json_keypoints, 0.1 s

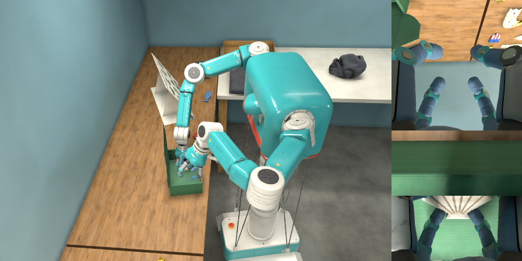R 440 -86 840, 1 0 -100, -69 72 -1, 46, tips 0 -29 123, 30 0 123, 0 31 123, -30 0 123. L 438 254 1167, 42 0 -91, -52 81 -25, 46, tips 0 29 123, 30 0 123, 0 -30 123, -30 0 123. Base. Camera 462 1056 2102, -6 -74 -67, -99 11 -4
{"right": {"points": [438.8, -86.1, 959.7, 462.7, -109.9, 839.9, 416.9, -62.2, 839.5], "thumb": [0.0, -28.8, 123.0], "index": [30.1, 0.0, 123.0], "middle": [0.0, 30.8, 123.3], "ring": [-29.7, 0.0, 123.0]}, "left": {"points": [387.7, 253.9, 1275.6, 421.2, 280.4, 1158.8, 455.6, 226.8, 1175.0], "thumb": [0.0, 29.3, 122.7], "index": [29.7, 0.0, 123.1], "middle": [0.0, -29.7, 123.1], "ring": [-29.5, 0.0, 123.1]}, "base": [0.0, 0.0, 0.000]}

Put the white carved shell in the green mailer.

{"right": {"points": [438.4, -86.1, 959.8, 457.2, -104.7, 839.9, 421.5, -67.5, 839.6], "thumb": [0.0, -21.8, 121.0], "index": [19.1, -1.0, 120.0], "middle": [0.0, 20.8, 120.3], "ring": [-19.7, -1.0, 120.0]}, "left": {"points": [387.7, 254.0, 1275.5, 421.2, 280.6, 1158.6, 455.7, 226.8, 1174.9], "thumb": [0.0, 28.7, 122.4], "index": [30.0, 0.0, 122.8], "middle": [0.0, -29.9, 122.5], "ring": [-30.0, 0.0, 123.2]}, "base": [-0.1, 0.0, 0.000]}
